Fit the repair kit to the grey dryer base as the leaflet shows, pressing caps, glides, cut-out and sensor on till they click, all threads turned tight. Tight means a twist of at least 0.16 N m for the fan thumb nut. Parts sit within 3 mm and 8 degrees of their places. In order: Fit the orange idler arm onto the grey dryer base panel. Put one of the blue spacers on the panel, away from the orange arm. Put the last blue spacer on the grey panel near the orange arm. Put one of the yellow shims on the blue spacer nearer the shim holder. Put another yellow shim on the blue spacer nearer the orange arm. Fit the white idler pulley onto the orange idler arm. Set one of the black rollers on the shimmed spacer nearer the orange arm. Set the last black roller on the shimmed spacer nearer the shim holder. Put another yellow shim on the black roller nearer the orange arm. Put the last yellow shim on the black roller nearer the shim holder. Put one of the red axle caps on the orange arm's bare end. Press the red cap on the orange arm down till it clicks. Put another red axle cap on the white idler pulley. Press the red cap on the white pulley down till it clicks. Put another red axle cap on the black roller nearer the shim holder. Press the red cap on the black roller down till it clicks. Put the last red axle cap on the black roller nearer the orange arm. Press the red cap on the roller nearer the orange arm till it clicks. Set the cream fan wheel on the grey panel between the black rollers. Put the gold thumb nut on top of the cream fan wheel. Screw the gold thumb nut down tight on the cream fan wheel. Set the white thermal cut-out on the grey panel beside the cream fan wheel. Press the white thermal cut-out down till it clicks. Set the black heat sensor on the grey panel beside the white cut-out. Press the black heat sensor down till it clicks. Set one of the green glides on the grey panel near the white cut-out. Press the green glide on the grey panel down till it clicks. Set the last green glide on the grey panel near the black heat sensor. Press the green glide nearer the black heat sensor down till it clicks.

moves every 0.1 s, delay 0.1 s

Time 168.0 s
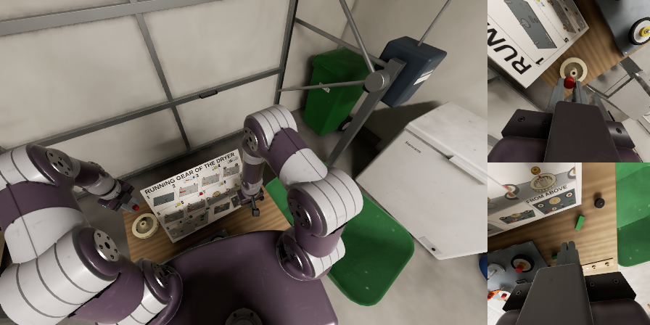C555 R501694330500600500593500537002e508568317 L390675317510599497466501406020e411563286

L526505471499482499500
L530509470500482500500
L535515471500483500500
L539522474500484500500
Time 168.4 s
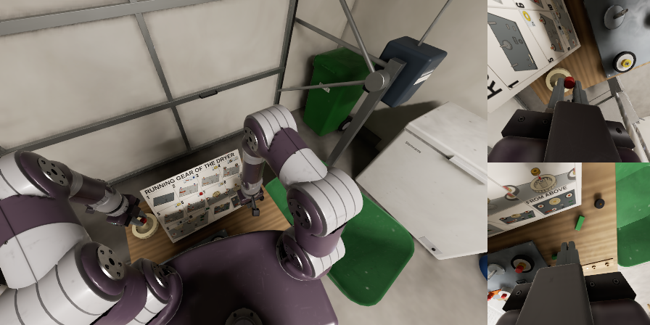C555 R501694330500600500593500537002e508568317 L400677305510599499490500401020e416559280

L539530484500486500500
L535535492500489500500
L525530496500493500500
L515521498501496500500
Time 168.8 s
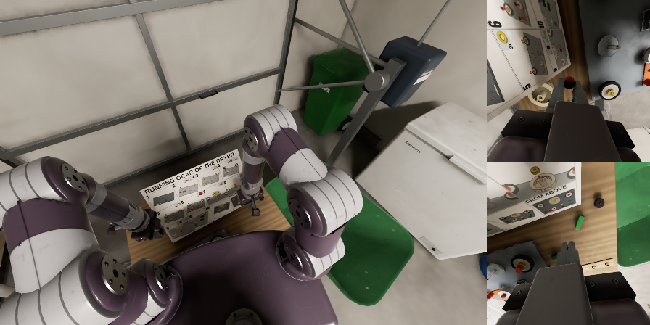C555 R501694330500600500593500537002e508568317 L415689298510600501510500401020e420565282

L507510499501498500500
hold
hold
hold
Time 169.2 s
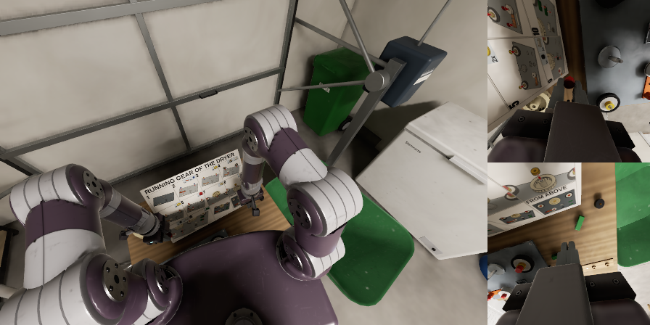C555 R501694330500600500593500537002e508568317 L419695297509600501514500401020e422570282

hold
hold
B500500503
B500500514
B500500529
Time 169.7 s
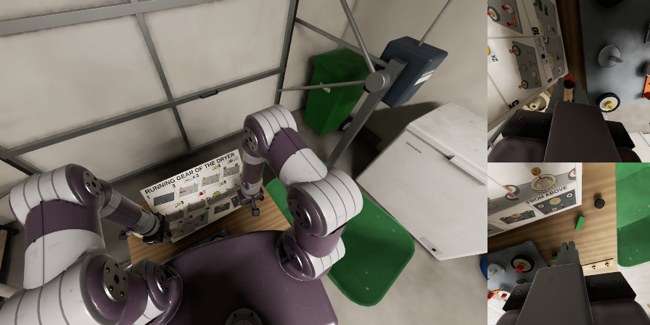C555 R501694330500600500593500537002e508568317 L419695297509600501514500401020e422570282

B501500544
B501500556
B501500566
B500500573
